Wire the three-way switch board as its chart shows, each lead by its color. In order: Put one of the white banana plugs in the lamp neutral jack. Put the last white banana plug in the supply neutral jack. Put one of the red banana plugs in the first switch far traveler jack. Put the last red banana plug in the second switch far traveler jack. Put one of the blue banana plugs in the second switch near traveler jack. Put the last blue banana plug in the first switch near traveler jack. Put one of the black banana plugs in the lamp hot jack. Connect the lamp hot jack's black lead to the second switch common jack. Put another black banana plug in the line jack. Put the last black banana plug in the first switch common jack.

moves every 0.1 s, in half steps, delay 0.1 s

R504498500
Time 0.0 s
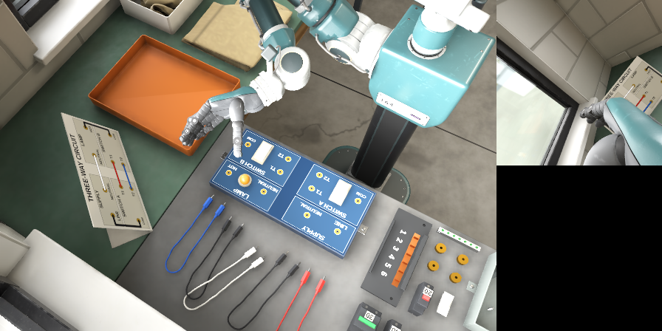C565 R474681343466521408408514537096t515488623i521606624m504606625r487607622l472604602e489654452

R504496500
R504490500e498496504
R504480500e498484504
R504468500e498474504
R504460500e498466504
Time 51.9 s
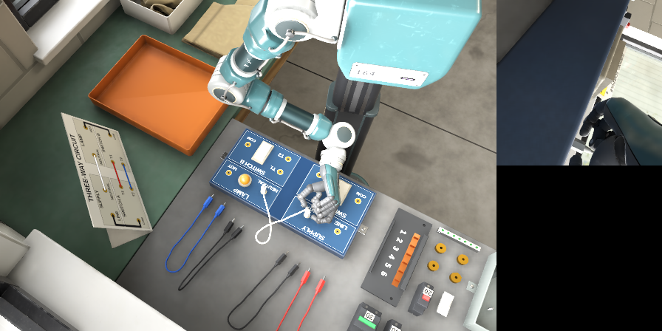C565 R526767337421531448556502417015t517526606i518568608m507544573r490539564l478540558e481715406

R530464521511500485500r500501501l501500501
R529452518516500475500r500501501
R519448514518500471500r500501501e473484510
R511454507516500473500r500501501
R504470502511500483500r500500501
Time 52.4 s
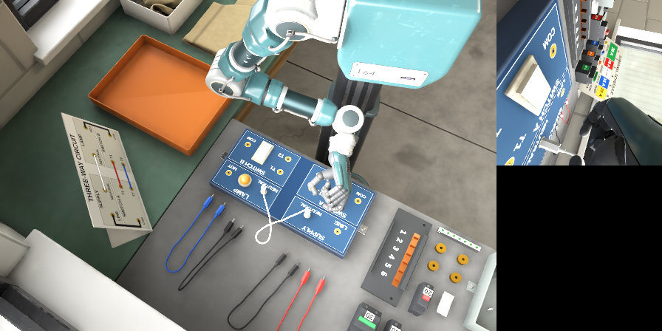C565 R533758342428550453556502417015t517525606i518568608m507544574r490540565l479539559e479713410

hold
hold
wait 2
Ri499501500
Rt501498504i499504505
Rt501488513i497516514
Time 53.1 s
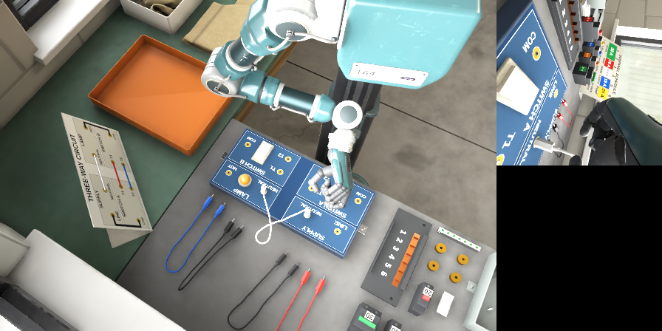C565 R533755342430556454556502417016t517525606i517568608m507544574r490540566l479539560e477712410

Rt500475517i498529516
Rt500468512i499531509
Rt500474504
Rt498486500i501508499
hold
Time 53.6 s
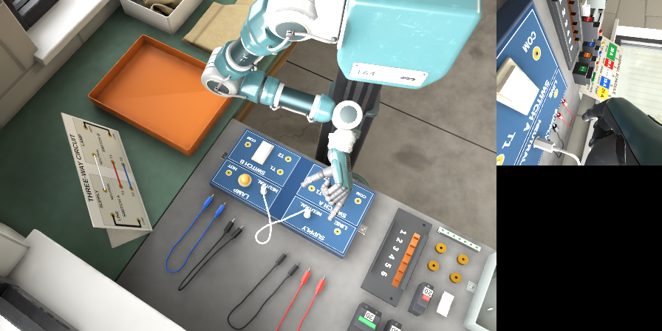C565 R533755342430556454556502417068t518491624i515604624m507544574r490540566l479539560e477712410

hold
R502476500t499506501i500498501
R504450498t500511501i500492501
R510426495500498498500t500515501i500489502
R521414488498494498500t500513500i500488501
R545410468497488492500t499512500i499487500
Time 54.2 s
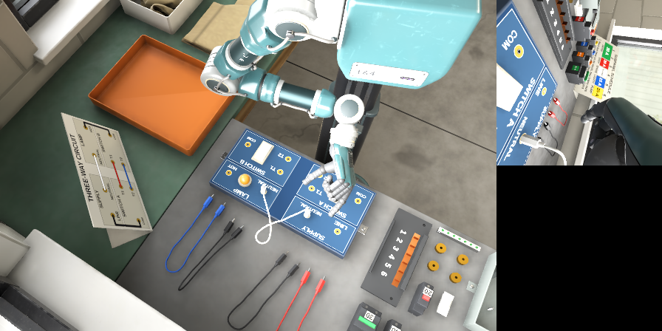C565 R534747342431556454556501417057t516499625i515597625m507544574r490540566l479539560e477711411

R569416447493482485500t499512500i499489500
R586430429494474479500t500514500i500490500e529530418
R591444421494470477500t500512500i500489500e515524373
R588462413496462472500t500510500i500489500e482500336
R578480412503456466500t500508500i500488500e454470334
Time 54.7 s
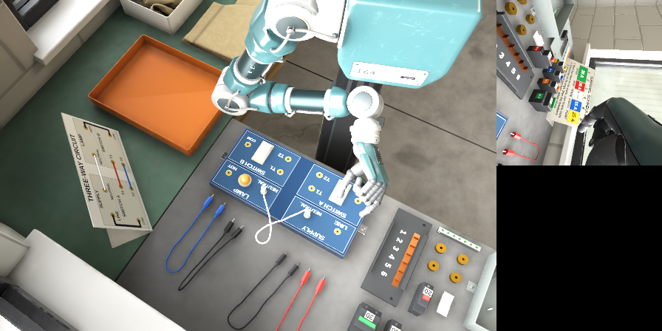C565 R551728328448562441569490428028t515518625i515580626m507544574r490540566l479539560e483717395

R553492422511450463500t500501499i501495499e418434347
R531498442517452463500t501514496i502483496m500500498r500501498l500500498e402408373
R511500467518464471500t500502500i500495500m500500501r500501500l500499500e417414415
R501502486515478483500e444436453
R500504498513486489500t500502500i500498500m500500501r500500501l500500501e462454473
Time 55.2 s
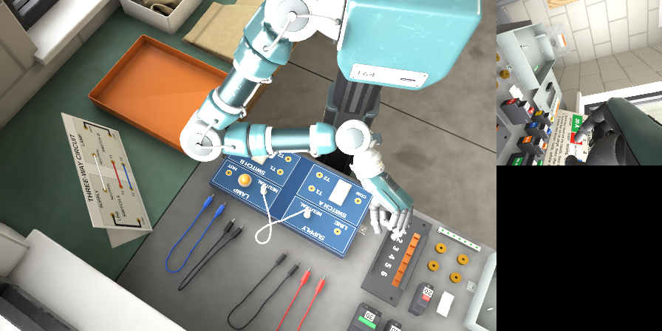C565 R564726309491576436584472455007t515531623i516562624m507544573r490541565l479539559e467703361

R502502500511488491500t502520494i503480493m500500497r500500498l500501498e467448463
R502502498511488491500t500499500i500502500m499500500r500499500l500501500e466416423
R496504496511488493500i499508502e470388401
R493506493511488493500t499489503m500500502e477388414
R493506493515488493500e486392429
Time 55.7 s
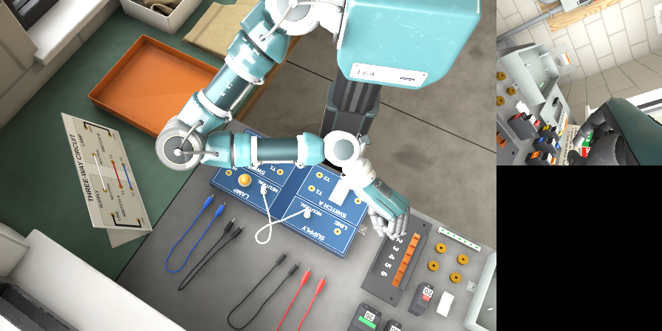C565 R564726309505582443587468461005t515532623i516561624m506544574r490540565l478540559e459685346

R491508493521486492500e492382433
R485508491525484492500e493378445
R483508487527482490500e489396469
R475506482533480491500e489404483
R460504473545478490500e489400491
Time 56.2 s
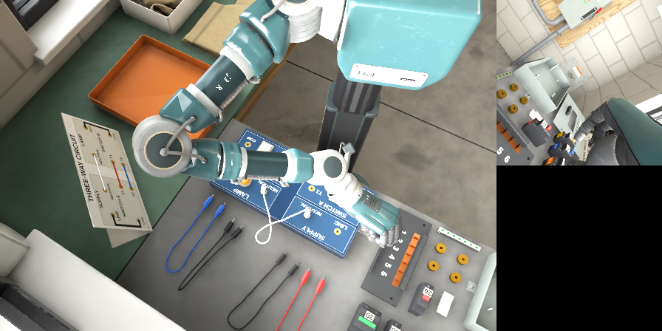C565 R561728306518589459588467467011t515528624i515566625m507544574r490540566l478540559e456658332

R441500461555478491500e488404499
R426492454563482493500e490426505
R416488453564486497500e489456509
R408484452566490499500e494490505
R403494454566492503500
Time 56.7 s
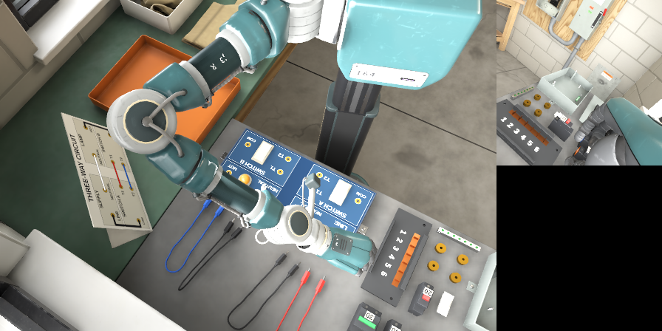C565 R546728298529595506591475467011t515528624i515566625m507544574r490540566l478540559e453638331

R401518456566494507500
R413550463558496507500e521590486
R432588474546498506500e524634496
R452618492532500505500e534646503
R482620501516500503500e546626502
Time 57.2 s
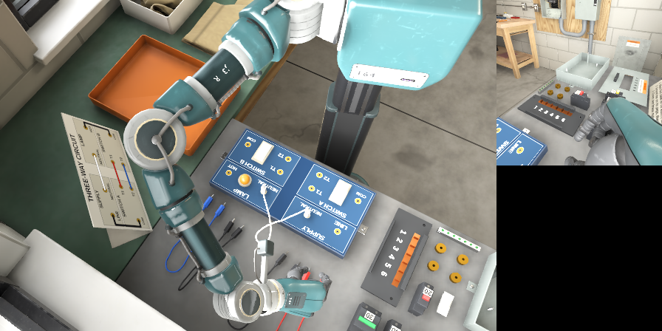C565 R522736289525580554593496463011t515528624i515566625m507544574r490540566l478540559e457653329

R503612506e545610510
R509594507e545592512
R507580507e543572510
R505566506
R506548504
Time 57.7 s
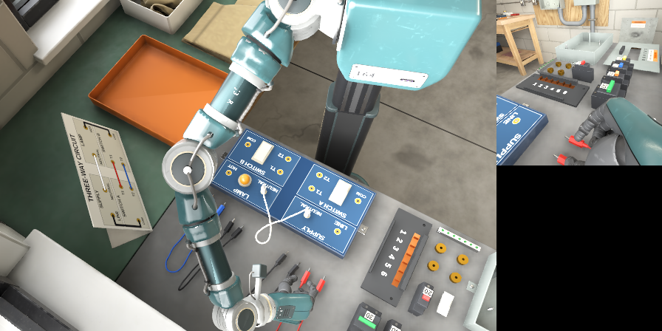C565 R519762291524576560593500462011t515528624i515566625m507544574r490540566l478540559e468679331

R504522502
hold
hold
hold
hold
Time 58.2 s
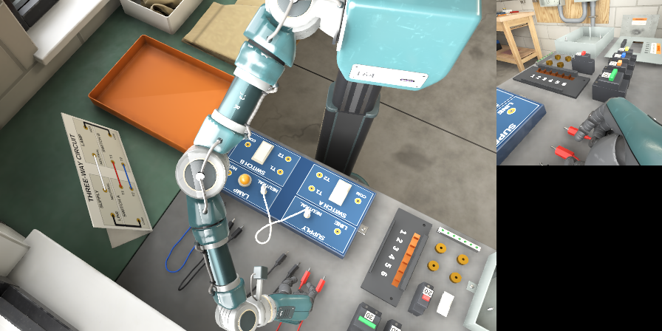C565 R520768291524577560593500463011t515528624i515566625m507544574r490540566l478540559e472683331

hold
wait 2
R511504513500502500500
R518512524500504500500
R518522528
R514526521
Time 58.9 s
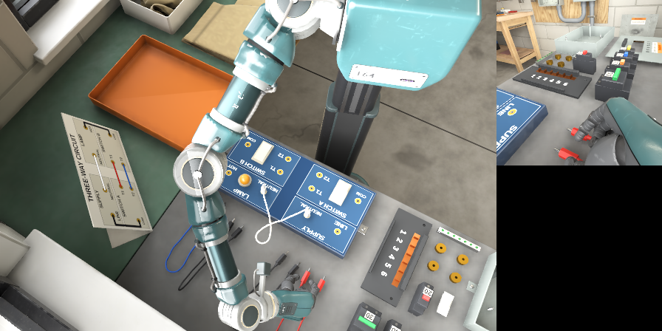C565 R522770294525577559592500461011t515528624i515566625m507544574r490540566l478540559e471684332

R509528513500502500500
R505528506
R502524504
R504518502
R502510500
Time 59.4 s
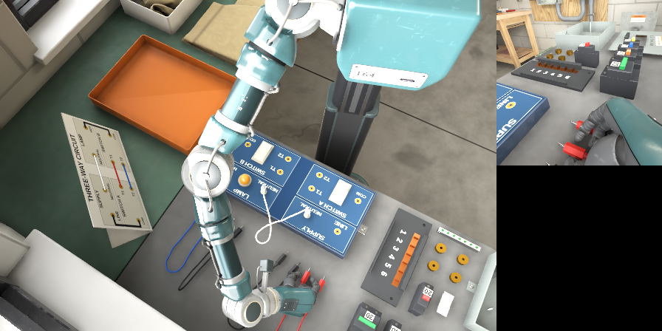C565 R523777296526576559592500460011t515528624i515566625m507544574r490540566l478540559e474688334

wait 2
Rt498502500i500498500
Rt498504500i500496500
hold
Rt498505500i500495500
Rt498505500i500495500
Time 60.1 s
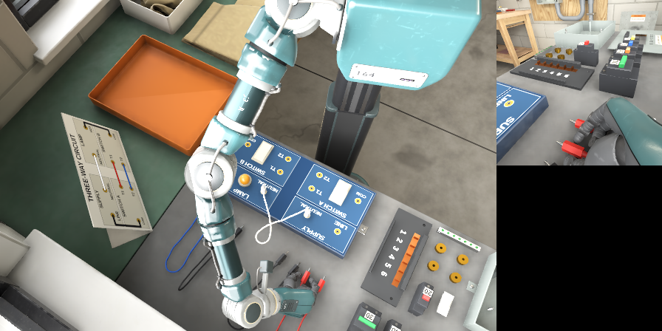C565 R523777296526576559592500460008t517530624i516563625m507544574r490540566l478540559e475689333

Ri500495500
Rt498505500i500495500
Rt498501500i500497500
Rt499512496i502488496m500500499r500501499l501500499
Rt500523490i504478489m500500497r500500497l500500497
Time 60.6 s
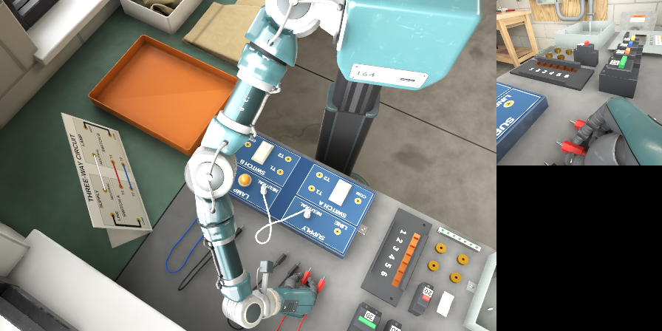C565 R523777295526576559592500460003t517533625i516559626m507544574r490540566l478540559e475689333

Rt502531485i506471484l501500497
Ri504472485m500500497r500500497
Ri502472485m500500497r500500497l501501498
Rm500500497l500500498
Rt503529487m500500497r500500497l500500498
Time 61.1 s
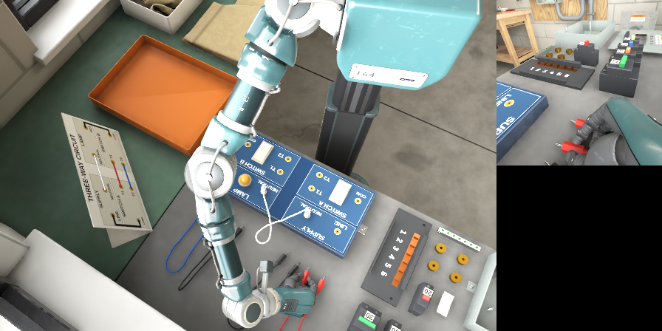C565 R523778296526576559592500460000t517536624i517557625m507544570r490540562l479540556e475689333

Rm500500497r500500497l500500498
R502492502
R502476502m500500497r500501498l500501498
R502454504494502503500t502527489i505475488m500500497l500501498e451462508
R501436506483508509500t501519493i503482493r500501498e420440523
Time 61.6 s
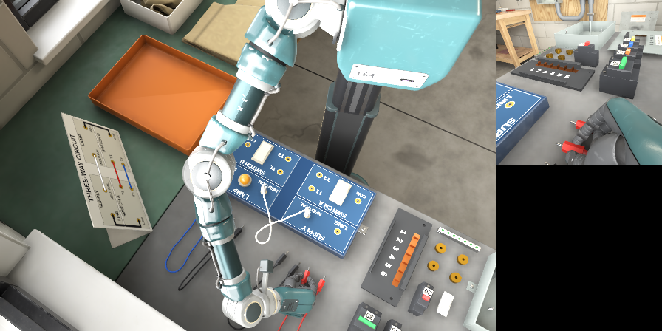C565 R523776296525576559592500460000t517535624i516557625m507544566r490540558l479540553e473688334

R501428510471516514500t501514496i502487496m500501498l500501498e403426538
R505430512462524519500i502487495m500501498r499501499e404418548
R507438515460526521500
R511450513466522519500r499502500
R511462511470518520500t502517494i503483494
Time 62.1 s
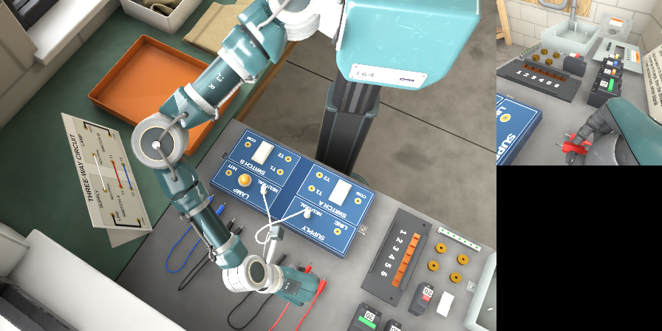C565 R523761296521591535585501447001t516535624i516557625m507545563r490541556l478542550e452669342

R509470509474518518500t503520492i504480492r500502499
R505476508481514514500t503523491i504477490e503418466
R507482507487510511500t504525489i503474487e506448476
R513488511491506507500t505527488i500471485e493496507
R511488511491506507500i502472485
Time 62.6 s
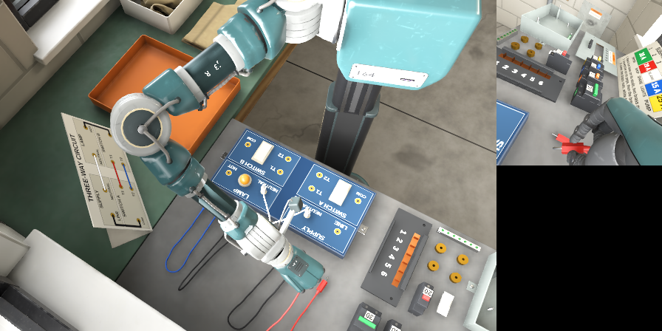C565 R524753297510599513578500437000t515536624i519557626m507545562r490543556l478542550e449651338

R505488506489506507500t506519493i502480491
R502488502489508509500t505513496i501486495
R504490502489508509500i502487495e487538539
R506490502489508509500e489538537
R508484505487508513500t501514495e493544540
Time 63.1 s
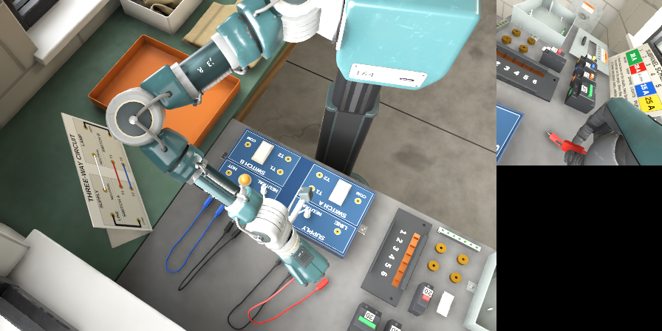C565 R524751298504600505574500432001t518535624i516557626m507545562r490543556l478542550e445660347

R511474511476516524500
R515462515467526535500
R517456515462530541500t501516494i503484494l500500501
R519454514464530543500t501519493i504481492
R519456514466530547500t501522491i504478490
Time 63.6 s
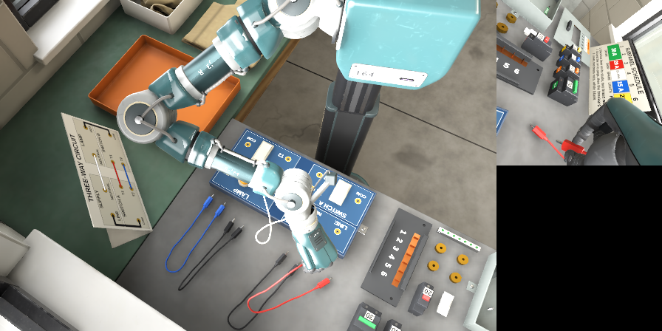C565 R526744300480597486562501421001t519535624i516558625m507545562r490543556l478542550e446673354

R519456516470532550500t501525490i503475488
R520456522474530550500t502527488i502472486e596558430
R522458528478528546500t504529486i504470484e598548434
R521466534485518535500i505471485e579548466
R521474538492510523500e557582539
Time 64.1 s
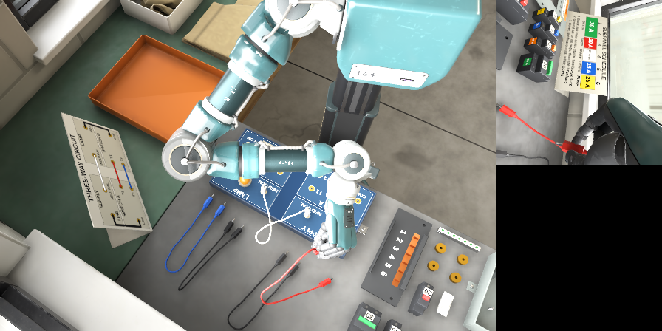C565 R529731303440576474539499408000t517536624i516557625m507545562r490544556l478542551e466688341

R515476537495506516500t503528487e551616607
R513478541495508514500e559616629
R521478562497506512500e569598632
R535480585e577580633
R536496603e562558644
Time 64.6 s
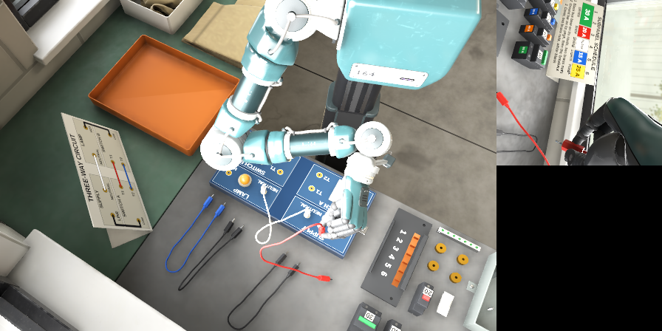C565 R532725314428565476532500405000t519536624i516557625m507545562r490544556l478542551e481712362

R525520608500500502500e538534650
R508546603e505506657
R492564596t502527488i506472486e483484657
R487574587t500519493i504479491e476468648
R489580583t499512496i502486495l500500499e478460625
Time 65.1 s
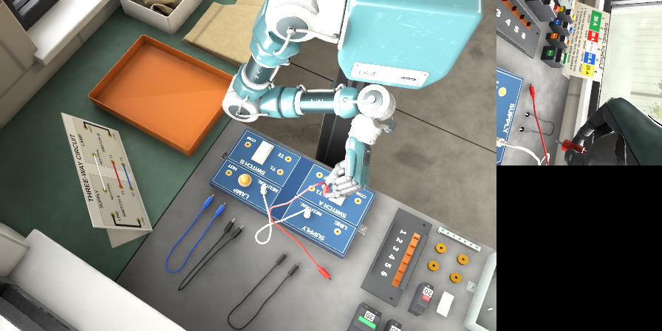C565 R536731340427564476532500405000t519536624i516557625m507545562r490544556l478542551e488719400

R496584572498500500500
R501584556t500513496l501500500
R505578535t501514495i503484494
R504570520t501518493i503481492
R503558510
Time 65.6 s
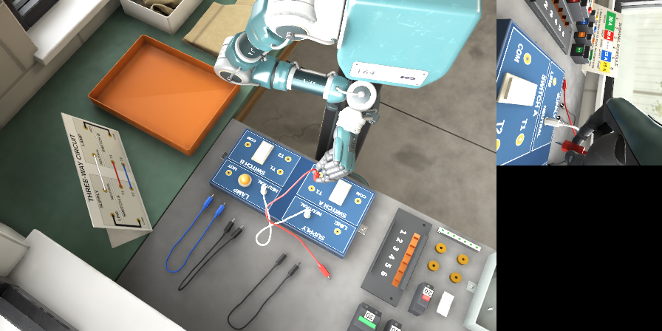C565 R534751357427564475532499405001t518535624i516558626m507545562r490544555l478542550e484712419

R502544504t500513496i502486495
R502526500
hold
hold
hold
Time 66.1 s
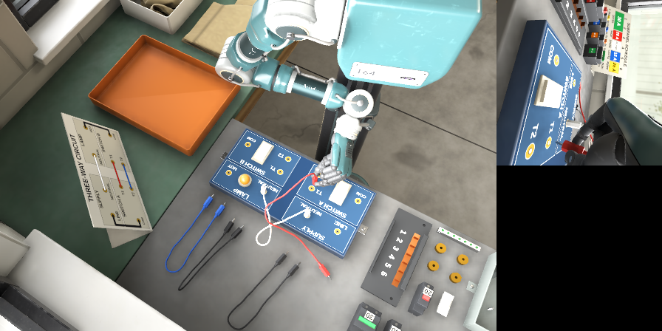C565 R534761359428564475532499405001t517535624i516558626m507545562r490544555l478542551e485712419

hold
hold
R500502498
hold
hold
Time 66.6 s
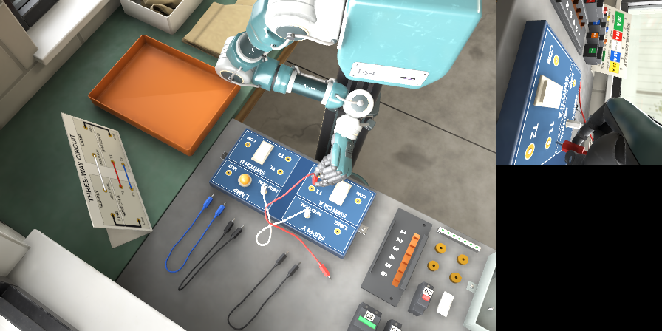C565 R534761358428564475532499405001t517535624i516558626m507545562r490544555l478542551e485712419

hold
R500502496503500506500
R500504494507500511500
R499506494509500515500
R498506496509500515500
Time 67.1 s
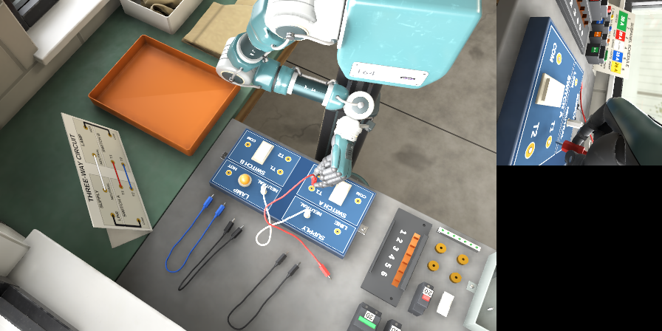C565 R534761358425562476532503405001t517535624i516558626m507545562r490544555l478542551e486713418

R500508496e507506491
R502510496e501504490
hold
hold
R502500500
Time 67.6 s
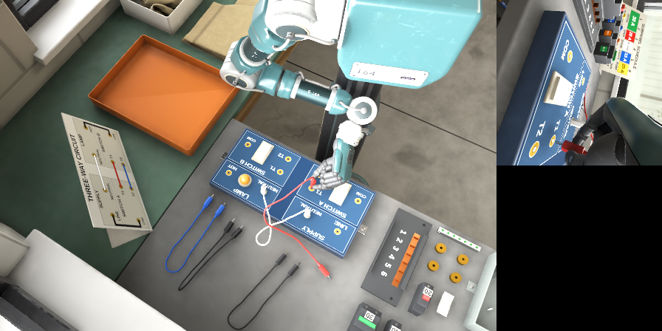C565 R533763357421558479532508406001t517535624i516558626m507545562r490544555l478542551e488714417

hold
hold
R500506500
R500510500
R502512500
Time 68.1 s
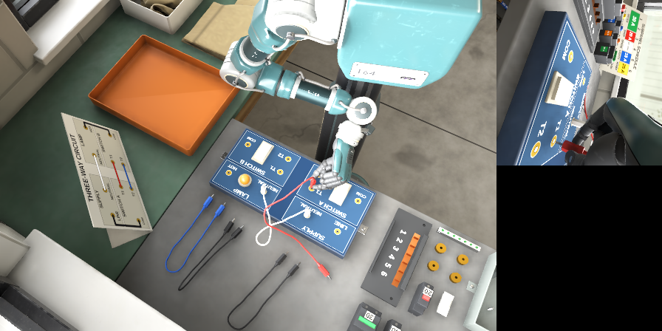C565 R533764357422558479532508406001t517535624i516558626m507545562r490544555l478542551e488714417

R502510500
R502512502
R502512504
R502514504t501514495i503484493
R502514504t501517494i504480492
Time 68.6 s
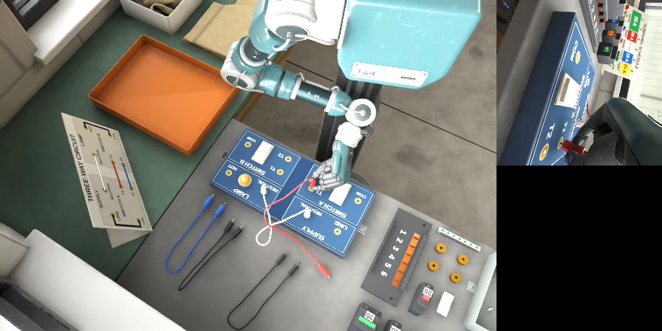C565 R533766358422558478532508406001t517535624i516558626m507545562r490544555l478542551e488714417

R500516504t502520492i504477490
R500518506t504523491i504474488
R499518508t506525489i502471485
R499518508t507528487i504469483
R499516508t509528488i506469484
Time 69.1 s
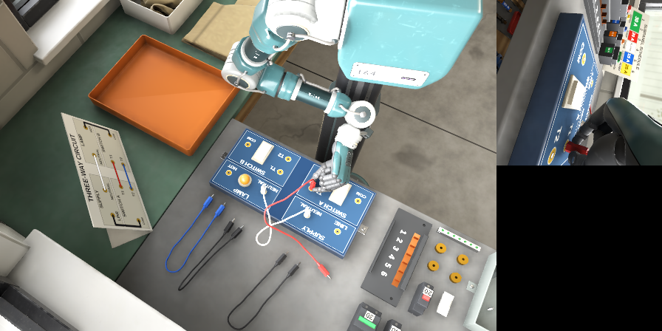C565 R533769358422558478532507406000t513537624i516558626m507545562r490544555l478542551e489715417

hold
Ri506470485
hold
Rt511527488
R500506506
R500502502
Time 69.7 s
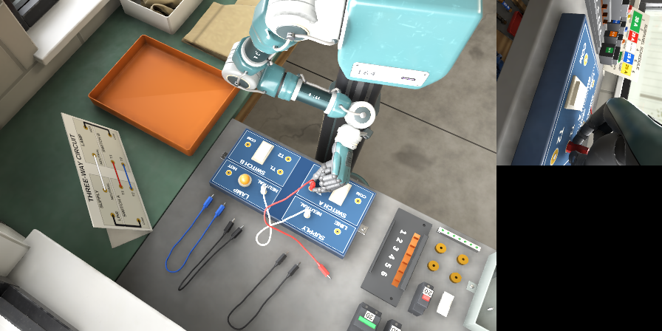C565 R534769358422558478532507406000t513537624i516558625m507545562r490544555l478542551e489715417

R500498500
R502496500
Rt505515495i503484494
Rt499500500i499500500
Rt498499500i499501500
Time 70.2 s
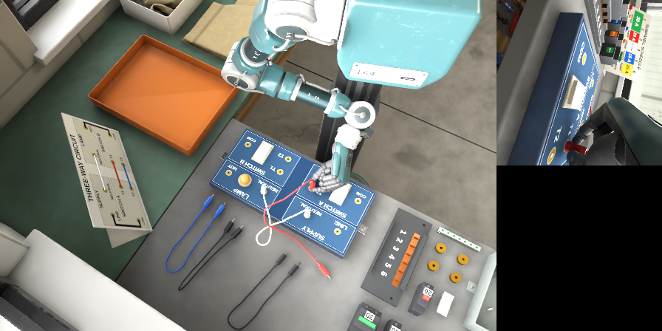C565 R533768358422558479532508406001t515536624i517558626m507545562r490544555l478542551e489715417

Rt499499500i499501500
Rt500498499i500501499
Rt500498499i500502499
Rt500495500i499505499m500499504r500498504l500499503
Rt501495501r500499504
Ri500502500m500499508r500498506l501498506
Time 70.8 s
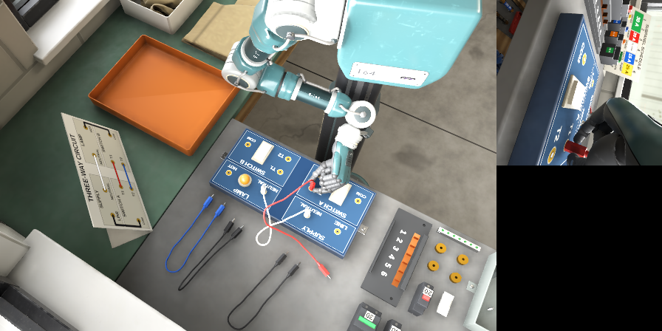C565 R534768358422558479532508406006t514532624i515563625m507545563r490543556l478542551e489715417

Rm500500504l500499503
R504498500t500496500i500502500r500500504
R510498501m499500502r500500502l500500502
R522492504t500497500r500500502
R533486509r500500502
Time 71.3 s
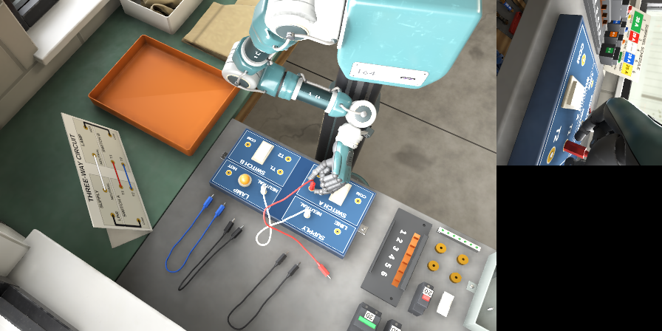C565 R534768358422558479532508406014t515527624i515567625m507544570r490542563l478540556e489715417

R539474509m500500502r500500502l501500502
R537462509m500500502r500499501e519510488
R529454508m500500502r500499501e510512477
R520454504m500500502l500499501e505508482
R510466501
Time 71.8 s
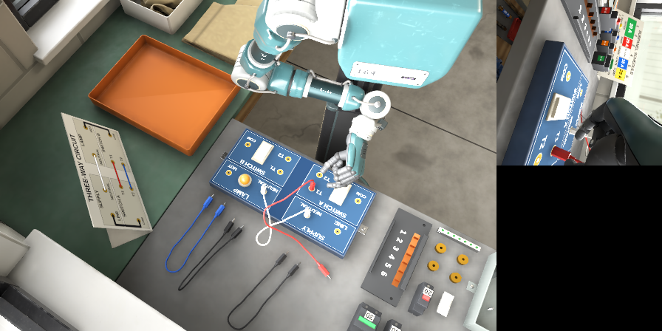C565 R542761361422558478532508406015t515525624i515568625m506543573r490541565l479540559e494717416

hold
R502496500
hold
hold
R500480498502502500500
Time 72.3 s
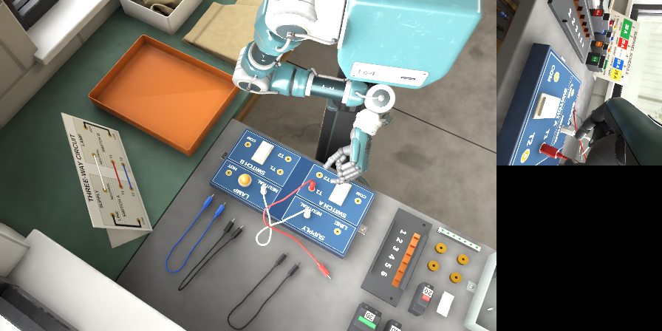C565 R544756361422558479532508406015t515525624i515568625m506543574r490540566l478539560e495717415

R500456494502504496500
R497432484501512486500e508494525
R494420471498518474500e520488546
R491420459491522461500e529482561
R492428451484524454500e524484550
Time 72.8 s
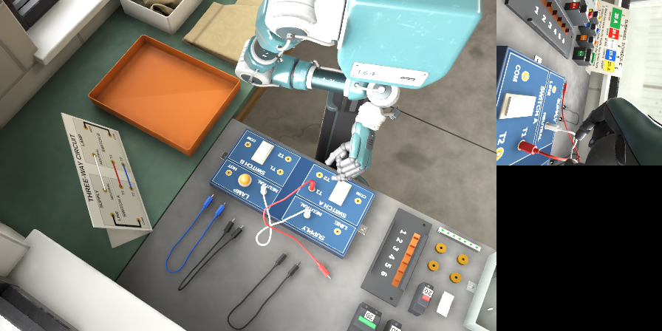C565 R543742357428568486524505403015t515525625i515568625m506543574r490540566l478539560e497716420

R498444446474524454500e512492519
R507458442466524455500
R509470439461526459500
R505476436463530461500
R499478434469536461500
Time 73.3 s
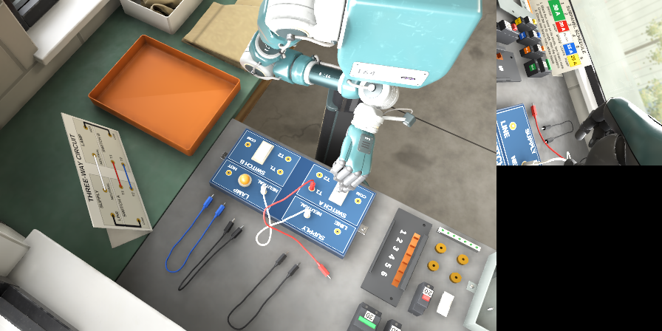C565 R544731343456587478498475403015t515525625i515568625m506543574r490540566l478539560e501715425

R496478431477542460500e541522465
R490482431487544459500e546526450
R484488430496542457500e550524450
R477500434500540454500e549516460
R473510440502540452500e545510468
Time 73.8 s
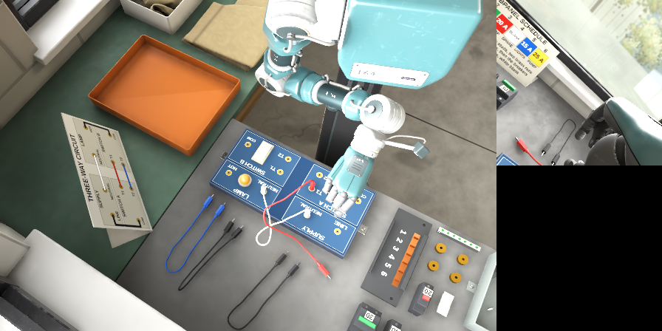C565 R542727325481595478454471416015t515525625i515568625m506543574r490540566l478539560e511720415

R468516445500538452500
R466516449496536452500
R461520459488534453500e479504486
R460532469484534456500e429502490
R466566477482528470500e415494507
